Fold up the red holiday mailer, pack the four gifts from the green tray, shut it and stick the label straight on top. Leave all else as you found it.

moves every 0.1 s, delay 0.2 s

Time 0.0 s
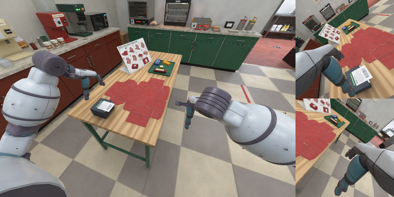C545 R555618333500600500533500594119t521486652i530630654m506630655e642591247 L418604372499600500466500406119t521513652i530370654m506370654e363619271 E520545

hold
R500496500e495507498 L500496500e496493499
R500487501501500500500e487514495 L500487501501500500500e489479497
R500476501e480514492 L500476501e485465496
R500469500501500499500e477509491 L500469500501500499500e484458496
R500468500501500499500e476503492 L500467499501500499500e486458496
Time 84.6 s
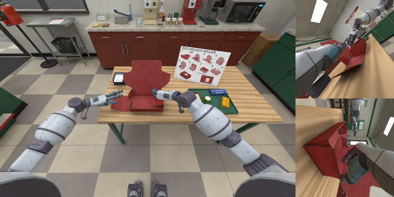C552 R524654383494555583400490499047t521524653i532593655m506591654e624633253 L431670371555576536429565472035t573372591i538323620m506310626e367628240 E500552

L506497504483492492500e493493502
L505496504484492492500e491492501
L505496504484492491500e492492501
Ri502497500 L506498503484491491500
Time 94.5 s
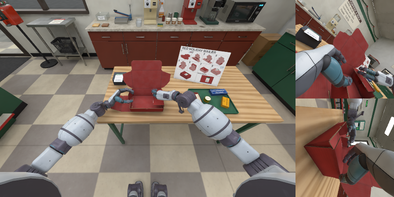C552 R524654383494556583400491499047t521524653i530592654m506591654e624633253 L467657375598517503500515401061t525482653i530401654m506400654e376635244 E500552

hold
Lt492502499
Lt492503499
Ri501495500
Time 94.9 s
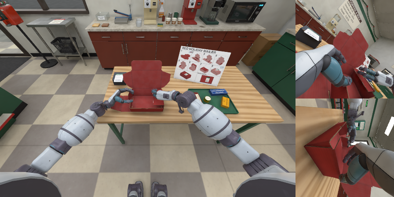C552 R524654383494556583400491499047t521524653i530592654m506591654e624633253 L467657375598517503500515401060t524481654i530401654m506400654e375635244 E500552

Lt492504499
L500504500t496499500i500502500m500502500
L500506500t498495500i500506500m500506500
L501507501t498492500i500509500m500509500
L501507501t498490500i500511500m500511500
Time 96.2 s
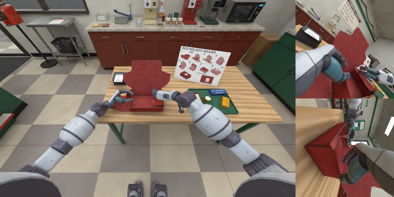C552 R524655383494556583400492499047t521524653i530591655m506591654e624633253 L467659375598518503500517401023t524462653i529421654m507417654e377636244 E500552

Lt500488496i500508498
L501508500t498518505i500488503m499498502
L501509499i500488503
Lm498497503
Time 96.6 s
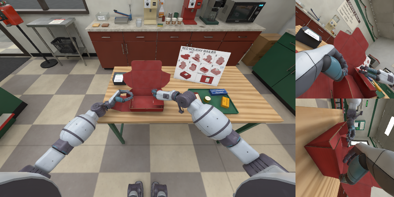C552 R524655383494556583400492499047t521524653i530592655m506591654e624633253 L467659375598519503500518402002t523448649i530430652m508422653e378637243 E500552

Ri501494499 Lt496513503m498499501
Lt494512503
R500501502500500500500 L500501502500500500500t493512502
Lt492511501m497503499
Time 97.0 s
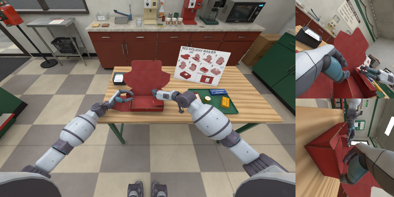C552 R524655383494556583400492499046t521524653i530591654m506591654e624633253 L467659376598519504500518402021t526460652i530420654m508417656e378637243 E500552

Lt491510501
Ri500498500 Lt491508501m498502499
Lt491507501
Ri500500501 Lt491506500
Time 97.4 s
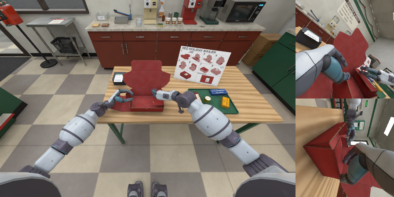C552 R524654383494555583400491499045t521524653i531588654m506591654e624633253 L466658376598519504500519402026t524466654i530420654m505420655e378636243 E500552

R501503501i500501500
Ri500501500 L501506499t492505500
Ri500502500 Lt492505500
Lm501500500
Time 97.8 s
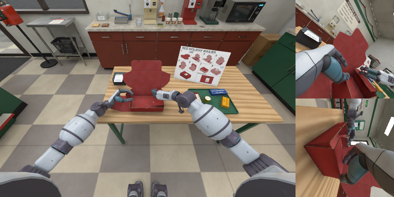C552 R524654383494556583400491499045t521524653i530588654m506591654e624633253 L466658376598519504500518402025t522465654i530420654m505420654e377636243 E500552

Ri500503501
hold
hold
Ri500502500 L501499499
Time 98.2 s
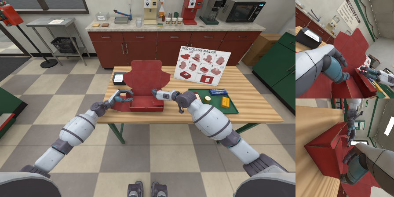C552 R524654383494556583400491499046t521524653i530590655m506591654e624633253 L466658376598519504500518402024t521464653i530420654m506420654e377636243 E500552

R500504501i500502500 L500492498
R500504501 L493486498
R500504500 L482484499499500499500t497503500
L468488499498501499500t502498500e482486496
L459496499497501499500t506495499e481485495
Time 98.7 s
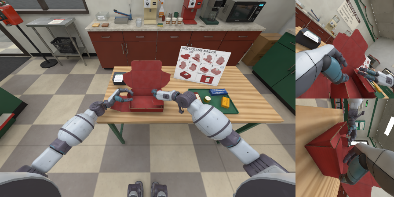C552 R524655383494556583400491499046t521524653i529591655m506591654e624633252 L465654375598519504500518402029t515470654i530420654m506420654e374633242 E500552

L457503499496500503500e477480496
L465507499494500507500t504496500e472473500
Ri501502500 L479509501493500513500e468465508
L492515501493499517500e467459516
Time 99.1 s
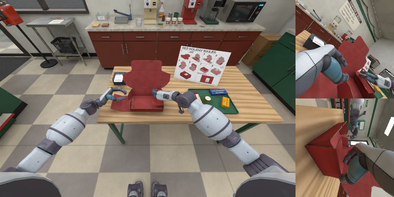C552 R524655383494555583400491499046t521524653i529591655m506591654e624633252 L449652375598521503500513401025t520465653i530420654m506420654e364625241 E500552

L499515502493499518500t501500500
R500503500i501501500 L499516501493499518500
L499513501495499515500
L498510500497499511500
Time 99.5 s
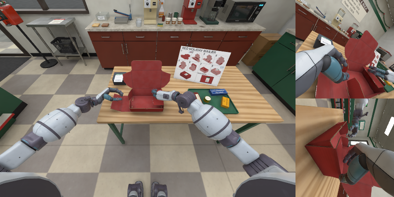C552 R524655383494555583400491499047t521524653i529592654m506591654e624633253 L445658375591541500499503400024t521464653i530420654m506420654e352609249 E500552

L499506500
L499502500499500502500
Ri502501500
Ri502501501
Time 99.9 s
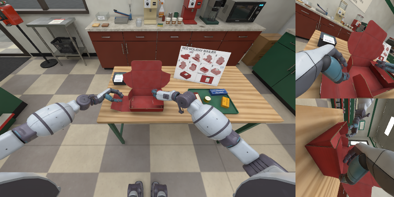C552 R524655383494555583400491499047t521524653i529592654m506591654e623633253 L444662375585552500500499400024t521464653i530420654m506420654e349601253 E500552

hold
hold
hold
hold
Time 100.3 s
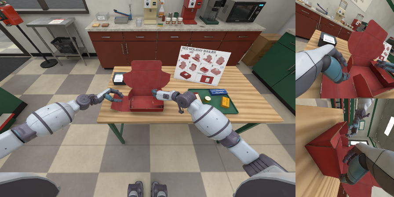C552 R524655383494555583400491499046t521524653i530591655m506591654e624633253 L444662375585552500500499400024t521464653i530420654m506420654e348601253 E500552

L499500500
Ri500501500
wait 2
L500501500
Lt500502501i500495501m500499500
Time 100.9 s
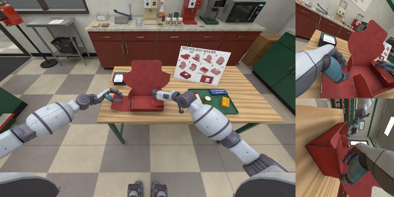C552 R524655383494555583400491499046t521524653i530591655m506591654e624633252 L444662375585552500500499400024t521464653i530420654m506420654e348601253 E500552

Lt500520503i500474500m500485501
Ri501501500 Lt499548498i500446492m500458497
Lt500567483i500433479m500435486
Lt499557479i500451480m500437478
Lt500536478
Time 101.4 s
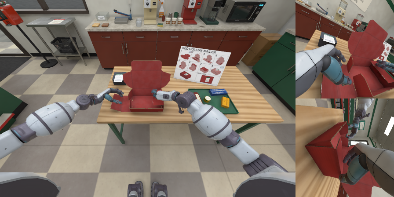C552 R524655383494555583400491499047t521524653i530591655m506591654e624633253 L444662375585552499500499400110t521507653i530370649m506382652e348601253 E500552

Lt500516487i500488491
Lm500494495
Lt501503497m500497497
Li500498499
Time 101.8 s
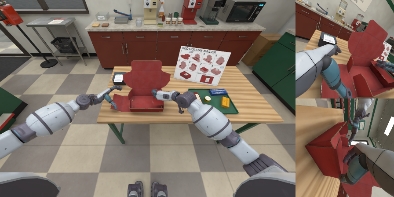C552 R524655383494555583400491499047t521524653i530591655m506591654e624633252 L444662375585552500500499400119t521543631i530342632m505342633e348601253 E500552

Lt501494506i500501502m500502503
L502500502498500497500t500489510i500505506m500507507
L503500504496499494500t500488509i500509508m500510509
L506500507493499490500t500490506i500511509m500511509
L507500510491498487500t500491506i500511510m500511509
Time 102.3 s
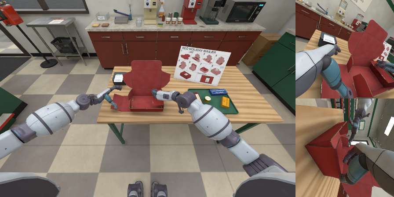C552 R524655383494555583400491499047t521524653i530592655m506591654e624633253 L445661376586550499500497400119t521537637i530343634m505344636e350603253 E500552

L508500512489498484500t500494504i500505504m500505504
L508500512489498484500i500505504m500504504e515518507
L509499512490498485500t500502500i500504502m500501501
L511500511491498487500t500497501i500511504m500506501
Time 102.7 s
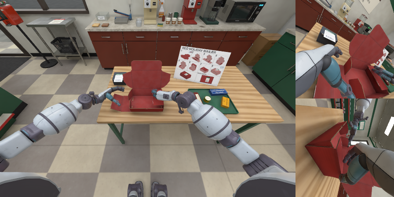C552 R524655383494556583400491499047t521524653i530592655m506591654e624633252 L448661379594533495501484401119t521527644i530354644m506355645e355610255 E500552

L515502507493498490500t500506496i500501501m500501500
L517502504495498494500t500501498
L519502502497499497500t500497501i500497499m500499500
Ri501500500 L518502501t500484506i500507502m500504501
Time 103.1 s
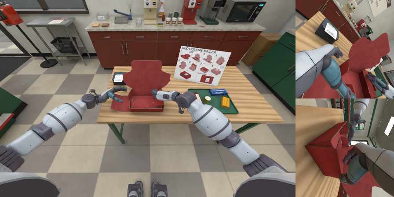C553 R524655383494556583400491499047t521524653i530591655m506591654e624633252 L453660383599516495500473404119t521528643i530360646m506358646e361615258 E500552

L518503500499500500500t500499501i500501500m500499500
L516502499i500498499m500499500
L515501499
L514501500m500499500
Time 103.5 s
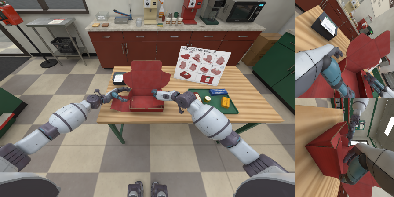C552 R524655383494556583400491499046t521524653i530591655m506591654e624633252 L460661383599514495500471404119t521521646i530361647m506358647e363617260 E500552

L515501500i500499500
L514500500e502497507
L513500499e501497506
L510500500e501498505
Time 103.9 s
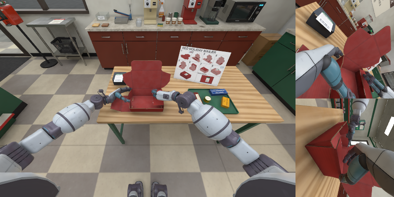C552 R524655383494555583400491499046t521524653i530591655m506591654e624633252 L466661383599514495500471404119t521526644i530357645m506357647e364617262 E500552

L507502499e501501502
Le501501501
hold
hold
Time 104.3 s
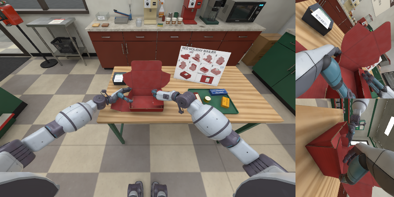C553 R524655383494556583400491499046t521524653i530591655m506591654e623633252 L470661383599514495500471404119t521527644i530357645m506357647e365617263 E500552

hold
L499502499501500500500
L498503499503500500500
L498504498504500501500
L497503498505500501500
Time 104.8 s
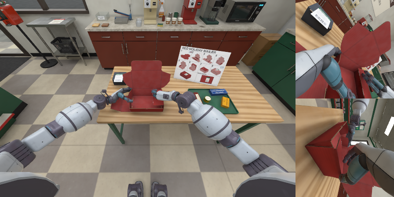C553 R524655383494556583400491499046t521524653i530591655m506591654e624633252 L469662383599515495500472404119t521527644i530357645m506357647e365618262 E500552

L497504498505500500500
L497504498504500500500
hold
hold
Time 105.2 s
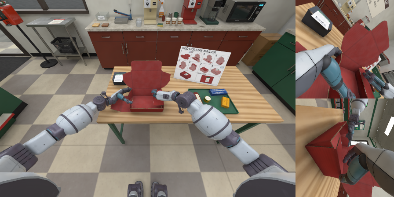C552 R524655383494556583400491499046t521524653i530591655m506591654e624633252 L468663382599516496500478402119t523527644i530357645m506357647e367622259 E500552

Ri500500501 Lt497500500
Lt496500500
hold
Lt497496502i500504503m500504503
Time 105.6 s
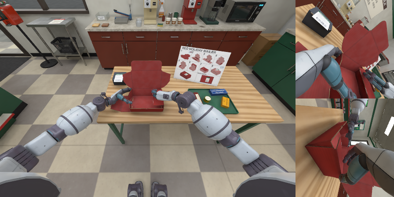C552 R524655383494556583400491499046t521524653i530591655m506591654e624633253 L468663382599516496500478402119t524527644i530357645m506357647e367622259 E500552

Ri500501499 L500502500502500499500t498493504i500507505m500507505
Lt498490506i500501500m500510506
L500502500t497489506m500511505
L500501500502500500500i500499498m500503501
L499502500t497492503m500500499
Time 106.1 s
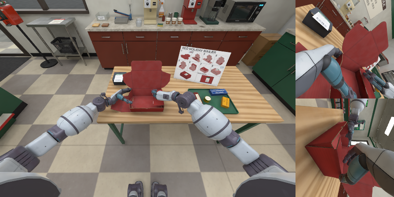C552 R524656383494556583400491499046t521524653i530591654m506591654e624633252 L468663382599516497500479402119t525522648i530359647m506363652e368623258 E500552

L499503500502500500500t498491503
L498503501502500500500t497489502
L498503501502500500500t497494501i500503501m500504501
L498503501502500500500t497482503i500511504m500509502
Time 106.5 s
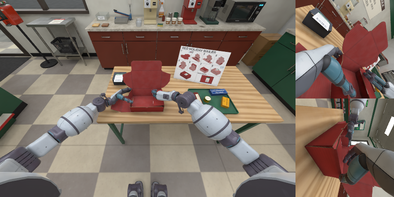C552 R524656383494556583400491499047t521524653i530592654m506591654e623633253 L467664382599516497500481402119t525513652i530358646m505364651e369624258 E500552

L498503501503500500500t497470503i499520506m500513502
L498503501t497466503i499520506m500513502
L498503500502500500500
L498502500502500500500t498479497i500517506m500520501
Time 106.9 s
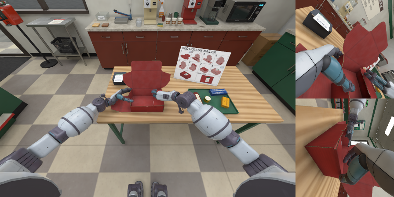C552 R524656383494556583400491499047t521524653i530592654m506591654e623633252 L466665382599516497500484401099t526491656i529371650m505372653e370626257 E500552

Lt498527497i501502503m500502501
Ri501500501
L500500500501500500500t498537497m500492500
Lt500514498i500498499m500497500
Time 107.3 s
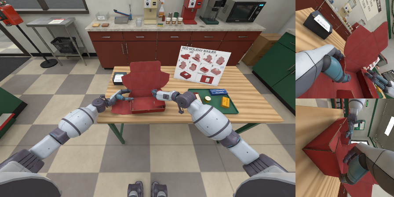C552 R524656383494556583400491499047t521524653i530592654m506591654e624633252 L466665382599516498500485401079t522483655i530383656m505385655e371627256 E500552

Ri500499500 Lt500504499
R500500500 Lt500499500
Lt500501500i500498500m500498500
L500497501495500500500t500504500i500494500m500495500
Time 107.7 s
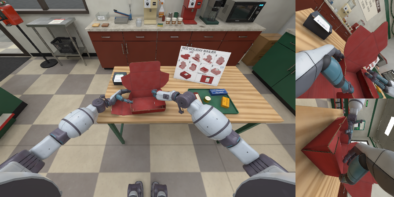C552 R524656383494556583400491499047t521524653i530592655m506591654e624633252 L466665382599516498500486401106t521506653i530380655m505379655e371627256 E500552

L501493503489500499500t500507499i500492499m500492500
L500489504485500499500t500510497i500490497m500490498
L501490502484500500500t500511496i500490496m500489497
L500493499488500502500t500513494i500489494m500488494
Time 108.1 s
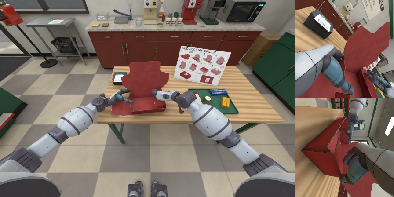C552 R524655383494556583400491499046t521524653i530591655m506591654e624633253 L466663383599515497500477403117t521511653i530373654m505373655e366620260 E500552

L500496496495499502500t500513493i500489493m500488493
Ri500499499 L501500493499499502500t500511493i500489492m500489492
L502499493501499502500t497508494i500490493m500491493
L502498495501500503500t500505496
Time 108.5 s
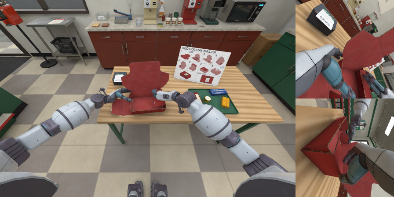C553 R524655383494556583400491499046t521524653i530591655m506591654e624633252 L466661382599516496502464407119t521526646i530360647m505359648e361612263 E500552

L503500495501500503500
L503499495500500503500
Ri501500500 L503499494500499502500
L502499495501499502500
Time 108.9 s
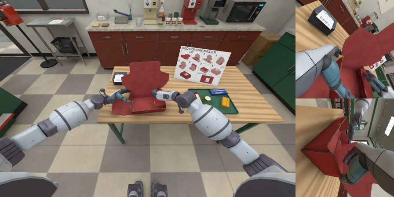C553 R524655383494556583400491499046t521524653i530591654m506591654e624633252 L467661380598519497503466406119t521532641i530352642m505352642e358609264 E500552

L503502493502500502500
L502501495502500503500
L503501495502500503500
L504501495502500503500
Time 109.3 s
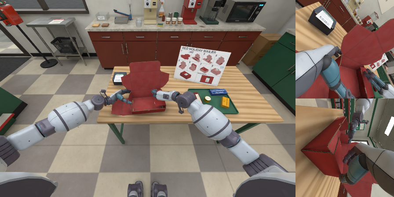C552 R524655383494556583400491499047t521524653i530592654m506591654e624633252 L468661378597522498505467406119t521532641i530352642m505352642e356607264 E500552

L504502495502500502500
Ri500499501 L503502496502499502500
L502502497502499502500
L501500499501500502500
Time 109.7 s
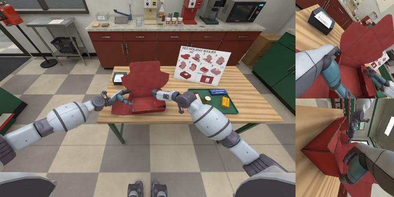C553 R524655383494556583400491499047t521524653i530592654m506591654e624633252 L469662376597526499507470405119t521532641i530352642m505352642e355604264 E500552

L500500500
hold
hold
hold
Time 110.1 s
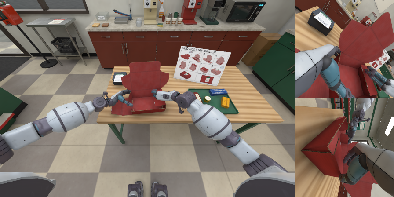C552 R524655383494556583400491499046t521524653i530591655m506591654e624633252 L470662375596528500508472404119t521532641i530352642m505352642e354603265 E500552

L500502499502499500500
L501503497503499500500
Ri500500499 L502504496504499500500
L501502498504500500500
